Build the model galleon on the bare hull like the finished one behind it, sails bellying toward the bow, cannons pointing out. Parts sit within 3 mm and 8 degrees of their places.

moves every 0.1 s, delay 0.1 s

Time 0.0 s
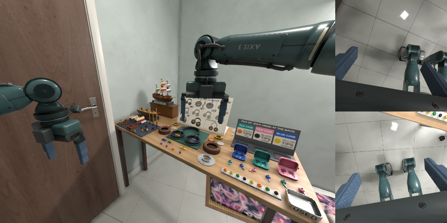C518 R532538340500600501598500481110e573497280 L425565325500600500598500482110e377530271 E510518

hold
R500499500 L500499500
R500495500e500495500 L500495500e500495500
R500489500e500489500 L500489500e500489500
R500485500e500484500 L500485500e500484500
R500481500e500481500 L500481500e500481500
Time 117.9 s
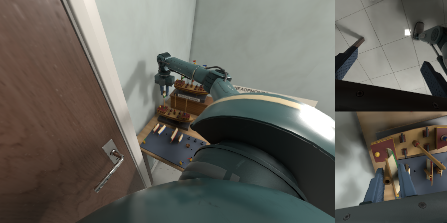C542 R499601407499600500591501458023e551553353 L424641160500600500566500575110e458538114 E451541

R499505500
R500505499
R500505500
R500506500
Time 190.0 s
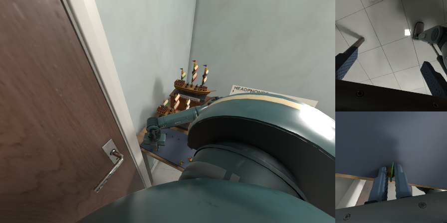C542 R486653340499600501600501491013e558577343 L424641160500600500566500575110e459537114 E451541

R504480504500512500497
R509479507500523500497
R514479512499529500497
R517480515499531500497
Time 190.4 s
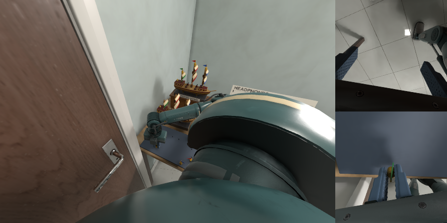C542 R488645342499600501596501473013e561573344 L424641160500600500566500575110e459537114 E451541

R519481516500532500497
R519481515500532500497
R519480516500532500497
R519480516500532500497
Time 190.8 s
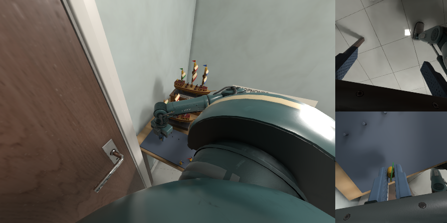C542 R496636348499600501573501431013e569565344 L424641160500600500566500575110e458537114 E451541

R519481516500531500497
R519481516500531500497
R519481516500532500497
R519481516499532500497
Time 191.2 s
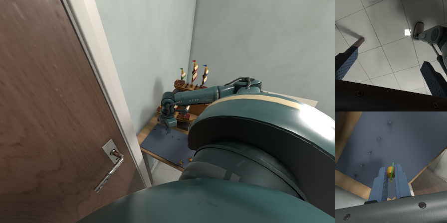C542 R504627355499600501532502405013e577555342 L424641160500600500566500575110e459537114 E451541

R519481516499531500497
R518480517500532500497
R516480517500532499506
R513479518500531499500
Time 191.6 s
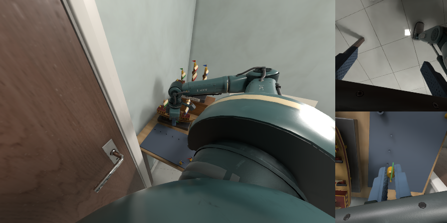C542 R513619362499600501483501402013e583545340 L424641160500600500566500575110e459537114 E451541

R510478520500532500500
R505478521500532500500
R500478522501532500500
R496479522501532500500
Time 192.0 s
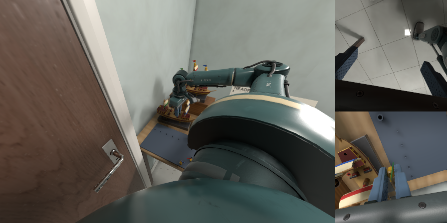C542 R517609371499600501438500421013e584542339 L424641160500600500566500575110e458537114 E451541

R492479522500532500500
R489480521500531499500
R487481521500531499500
R487481522500532500500
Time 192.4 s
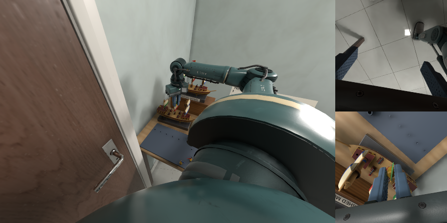C542 R514599381500600501408500460013e579548342 L424641160500600500566500575110e458537114 E451541

R487481522501532500500
R487481521501532500500e475508511
R487481521500532500500
R487481521500532500500
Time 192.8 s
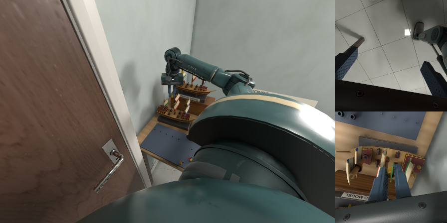C542 R509591390500600501400500509013e568554347 L424641160500600500566500575110e458537114 E451541

R487481520501531499500e473495510
R486482521501532499500e475487509
R486486523500532500500e471488509
R486494524500531500500e473489506
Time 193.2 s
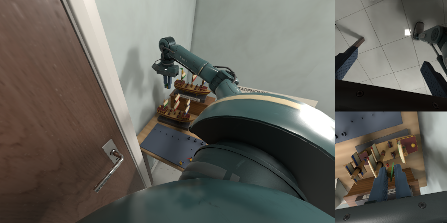C542 R503582400501600501417500555013e555552352 L424640160500600500566500575110e459537114 E451541

R489509518501531500500
R493522512501532500500
R497530506501532500500
R499532502500532500500
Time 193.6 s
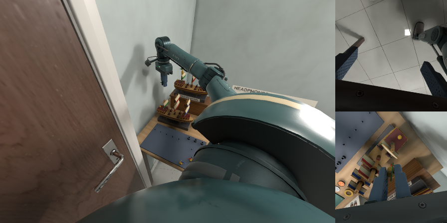C542 R498585408501600500453500588013e546551354 L424641160500600500566500575110e458538114 E451541

R500531500500531500500
R500530499500529500500
R500526500500520500500
R500520500500511500500
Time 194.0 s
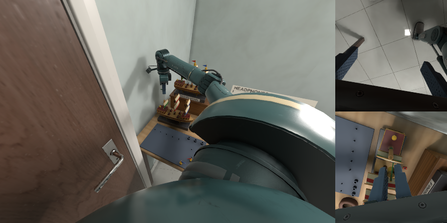C542 R498599408501600500498500600013e547557353 L424641160500600500566500575110e458538114 E451541

R500511500
hold
R500500500500500500500
hold
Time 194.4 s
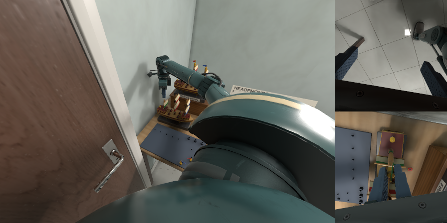C542 R498605408501600500508500600013e547559353 L424641160500600500566500575110e458538114 E451541

hold
R501501500500500501500
R501503499
R501505500
R500506500
R499506500
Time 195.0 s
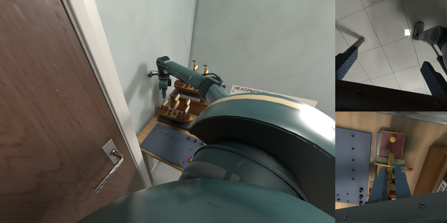C542 R498606408500600500508500600013e547559352 L424641160500600500566500575110e458538114 E451541

R499505500
R500505500
R500505500
R500506500
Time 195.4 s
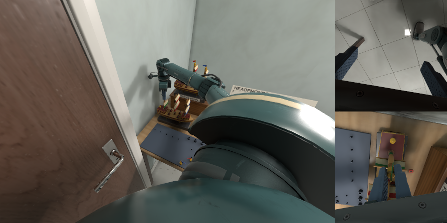C542 R498608408500600500508500600013e547560352 L424641160500600500566500575110e458538114 E451541

R500506500
R500505500
R500505500
R500505500
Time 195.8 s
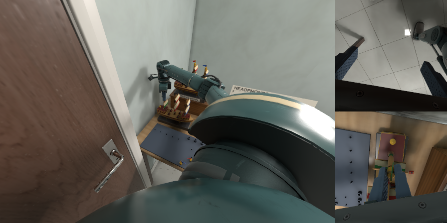C542 R498611408500600500508500600013e547561352 L424641160500600500566500575110e458538114 E451541

R500505500
hold
hold
hold
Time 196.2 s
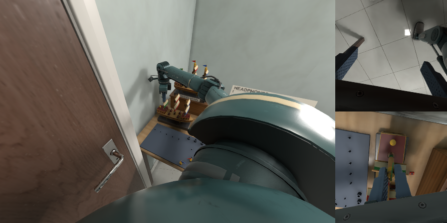C542 R498612408500600500508500600013e547562352 L424641161500600500566500575110e458538114 E451541

R498501501
R496501501
R497501501
hold
R501501500
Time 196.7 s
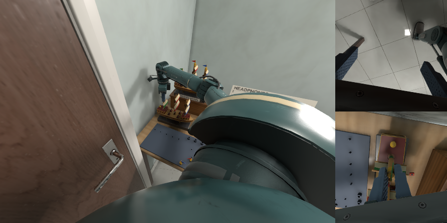C542 R497612409500600500508500600013e546562352 L424641161500600500566500575110e458538114 E451541

R502501500500500501500
hold
R501501500500500500510
R500501500500500500508
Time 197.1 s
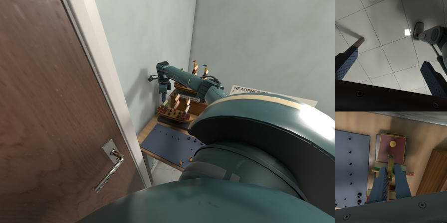C542 R497612408499600500508500600013e547562352 L424641161500600500566500575110e458538114 E451541

hold
hold
R501498500
R501492500
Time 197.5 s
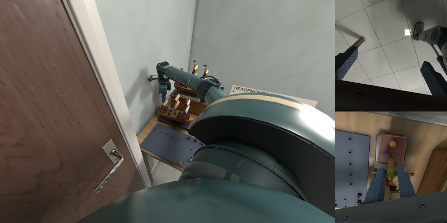C542 R497613408499600500508500600021e547562352 L424641160500600500566500575110e458538114 E451541

R500484500
R499473500500496500500
R500466497500489500500
R504476485500480500500
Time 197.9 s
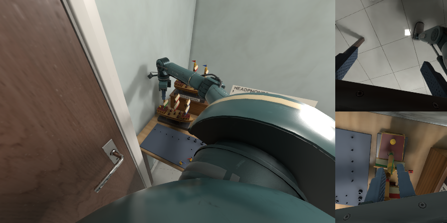C542 R497606408499600500506500600021e547559352 L424641160500600500566500575110e458538114 E451541

R508490472500473500500
R510505466500470500500
R510515464500469500505
R509519464499469500500
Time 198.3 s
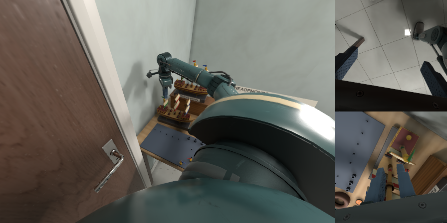C542 R500600398499600501469499595021e557557351 L424641160500600500566500575110e458538114 E451541

R509519464499469500500
R509519464500469500500
R510519464500470500500
R510519464499470500500
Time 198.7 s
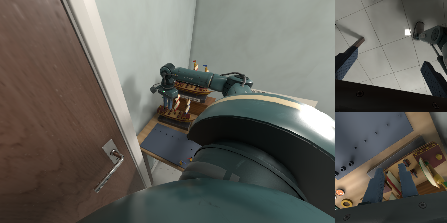C542 R504608382500600501428499570026e570555346 L424641160500600500566500575110e458538114 E451541

R509518464499470500500
R509518464500470500500
R510518464500469500500
R510518465499470500500
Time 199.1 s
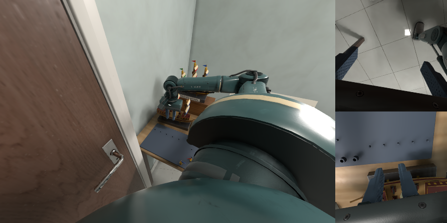C542 R508617366500600501404500529026e578550342 L424641160500600500566500575110e458538114 E451541

R510518465499470500500
R510518465500470500500
R509518464500470500500
R509518464500470500500
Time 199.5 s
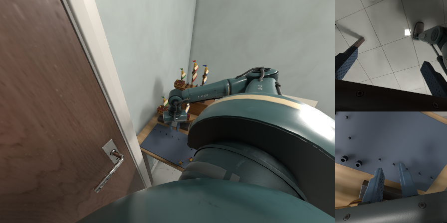C542 R512625350500600501402500482026e583546340 L424641160500600500566500575110e458538114 E451541

R509518464500470500500
R510518464499469500500
R510518464499469500500
R509518466500471500500
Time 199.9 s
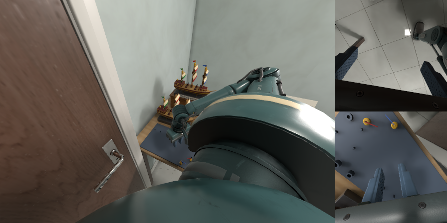C542 R516633334500600501421501439026e584546339 L424641160500600500566500575110e458538114 E451541

R508518468500473501500
R506517478500481500500
R503515489500491500500
R501510496499497500500
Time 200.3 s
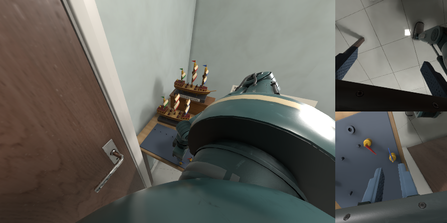C542 R520641321499600501450501413026e583551339 L424641161500600500566500575110e458538114 E451541

hold
hold
hold
R500509500500498500500
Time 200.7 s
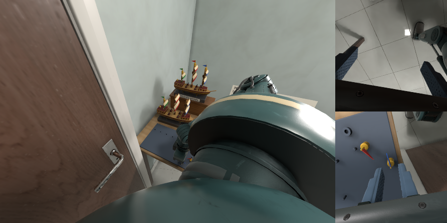C542 R520644320499600501453500412026e583552339 L424641160500600500566500575110e458538114 E451541

R500519500500495500500
R501521500500496500500
R500516500500498500500
R500511500
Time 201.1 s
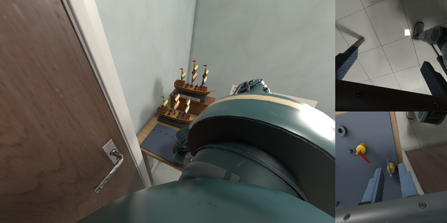C542 R520651320499600501457500410026e581557339 L424641160500600500566500575110e458538114 E451541

R500507500
hold
hold
R500500500500500500484
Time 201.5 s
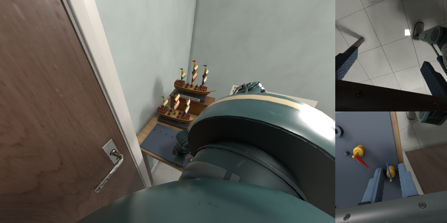C542 R520654320500600501458500409026e581559339 L424641160500600500566500575110e458538114 E451541

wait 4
R500500500500500500496
hold
hold
R500493500
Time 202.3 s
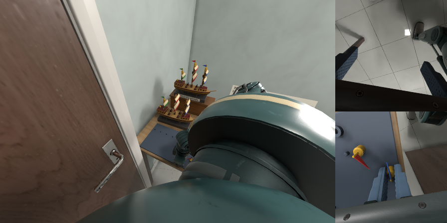C542 R520654320500600501458500409013e581559339 L424641160500600500566500575110e458538114 E451541

R500484500500502500500
R500477500500512500500
R500472501500522500500
R501470504500527500500
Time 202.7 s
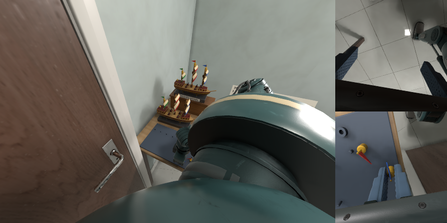C542 R520647320499600501451500413013e582555339 L424641160500600500566500575110e458538114 E451541

R501469509500530500500
R502472516500532500500
R504477523500531500500
R505480527500531500500
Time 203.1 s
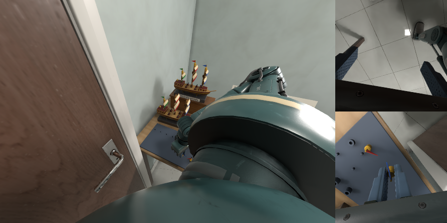C542 R521634324499600501418500443013e585544338 L424641160500600500566500575110e458538114 E451541

R505482529500531500500e509483491
R504483529500531500500e507486492
R504483529500531500500e506488493
R505483528500531499500
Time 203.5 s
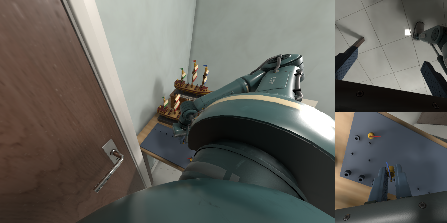C542 R523625336499600501401499488013e589534334 L424641160500600500566500575110e458537114 E451541

R505482529501531499500
R505482529501530500500
R505482529500531500500
R505482529500531500500
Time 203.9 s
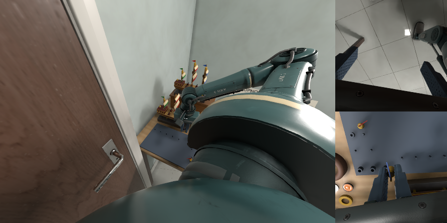C542 R525617349500600502406499535013e591530332 L424640160500600500566500575110e458537114 E451541

R505483529500530500500
R505483529500531500500
R505483529500531499500
R504482529500531499500
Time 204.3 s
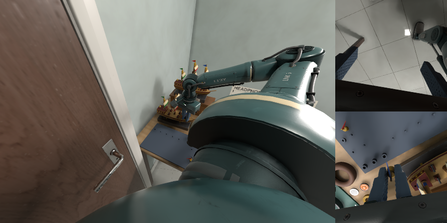C542 R527609362500600501433499575013e591529331 L424640160500600500566500575110e458537114 E451541

R504483528501530500500
R505482529501531500500
R505483528500531500500
R505483528500531499500
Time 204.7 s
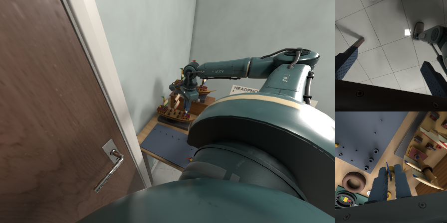C542 R530601374500600501475499597013e590532333 L424640160500600500566500575110e458537114 E451541

R505483529500530499500
R505483528500530500500
R504485526501528500500
R503495518501519499500
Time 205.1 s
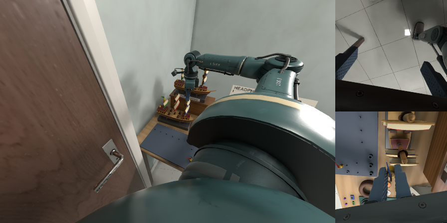C542 R532593387501600500523500597013e587537336 L424640160500600500566500575110e459537114 E451541

R502504510500510499500
R500505504
hold
hold
